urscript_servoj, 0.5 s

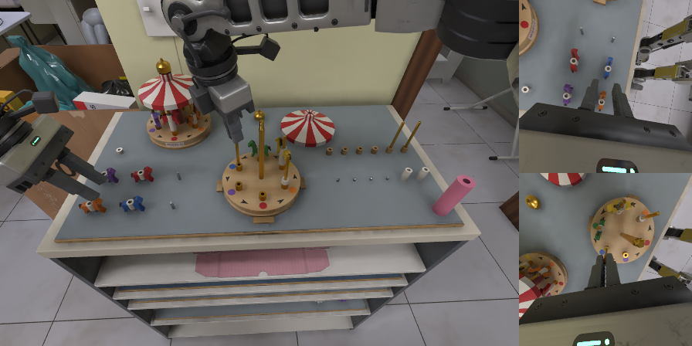R joints 106 -2 -108 70 -76 84 127, 483 33 134, 9 -14 -99, -86 -52 0, 5. L joints 91 75 -101 104 -64 68 -68, 407 280 85, 1 -50 -86, -100 -1 0, 26. Torso joints 439. Base. Head -2 48. Camera 119 -2 431, 67 -2 -74, -3 -100 0
servoj([1.8532, -0.0409, -1.8927, 1.2130, -1.3214, 1.4728, 2.2167]) # right
rq_move(245) # right
servoj([1.5948, 1.3063, -1.7555, 1.8089, -1.1100, 1.1787, -1.1908]) # left
rq_move(195) # left
set_torso([0.439])
set_base([0.000, 0.000, 0.0000])
set_head([-0.0270, 0.8382])

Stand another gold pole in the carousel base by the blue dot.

servoj([1.8530, -0.0413, -1.8928, 1.2127, -1.3214, 1.4731, 2.2158]) # right
rq_move(254) # right
servoj([1.5509, 1.3517, -1.7559, 1.7355, -1.0929, 1.1986, -1.3206]) # left
set_base([0.000, 0.000, 0.0002])
set_head([-0.0293, 0.8376])
